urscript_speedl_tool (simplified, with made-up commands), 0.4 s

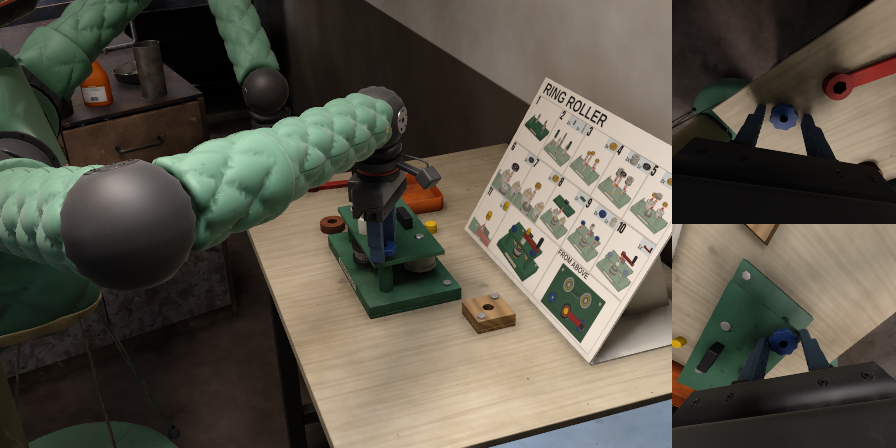R 26 600 1068, 0 100 1, -38 1 -92, 44. L -172 682 1483, 0 100 0, 87 0 -49, 50. Camera 700, -4 46 89, 100 8 0

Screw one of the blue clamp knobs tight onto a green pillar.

right: speedl(in_tool([-0.001, 0.000, 0.000, -0.01, 0.00, 1.04]), a=5)
right: rq_move(254)
left: speedl(in_tool([0.000, 0.000, 0.000, 0.00, 0.00, 0.00]), a=5)
left: rq_move(138)
